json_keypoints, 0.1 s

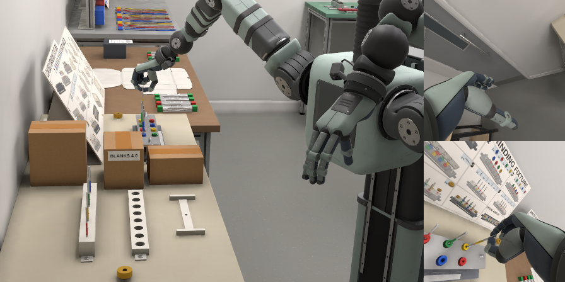R 256 -731 144, 8 -10 -99, 62 -77 13, 0, tips 14 30 90, 16 44 92, 6 36 59, -8 34 53. L 470 380 330, 0 0 -100, -97 -23 0, 81, tips 13 10 103, 18 -89 104, 3 -89 105, -11 -90 102. Base. Camera 1155 1148 718, -49 -80 -33, -86 51 4
{"right": {"points": [246.6, -718.4, 263.2, 250.0, -722.9, 143.0, 262.5, -738.3, 145.5], "thumb": [14.2, 29.8, 90.4], "index": [15.9, 43.5, 91.6], "middle": [5.7, 36.3, 59.3], "ring": [-8.2, 33.8, 52.6]}, "left": {"points": [470.5, 380.7, 450.2, 420.9, 369.0, 330.4, 518.9, 391.9, 329.9], "thumb": [12.6, 10.3, 103.3], "index": [17.7, -89.0, 104.3], "middle": [3.4, -89.5, 105.3], "ring": [-10.6, -90.1, 102.1]}, "base": [0.0, 0.0, 0.000]}

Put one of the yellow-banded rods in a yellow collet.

{"right": {"points": [246.8, -719.1, 260.9, 250.1, -723.6, 140.6, 262.7, -739.2, 143.2], "thumb": [14.4, 31.3, 89.9], "index": [16.1, 42.7, 91.3], "middle": [5.6, 36.3, 59.5]}, "left": {"points": [470.7, 380.7, 450.1, 421.2, 368.9, 330.4, 519.1, 391.8, 329.9]}}
